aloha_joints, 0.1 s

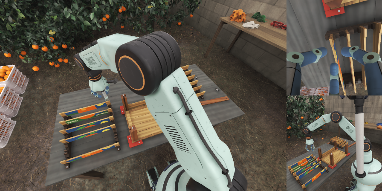R joints -29 34 78 -6 60 -106, 507 277 196, 3 -1 -100, -74 68 -3, 32, tips 0 -24 147, 21 12 147, -21 12 146. Torso joints 277. Base. Head -18 52. Camera 44 186 721, 59 -20 -79, -32 -95 0
[-0.506, 0.590, 1.369, -0.102, 1.040, -1.848, 0.23, 0.000, -0.024, 0.147, 0.021, 0.012, 0.147, -0.021, 0.012, 0.146, 0.277, 0.000, 0.000, 0.000, -0.322, 0.905]

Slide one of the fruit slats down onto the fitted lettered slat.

[-0.587, 0.685, 1.245, -0.118, 1.058, -2.078, 0.23, 0.000, -0.024, 0.147, 0.021, 0.012, 0.147, -0.021, 0.012, 0.146, 0.277, 0.000, 0.000, 0.000, -0.321, 0.905]
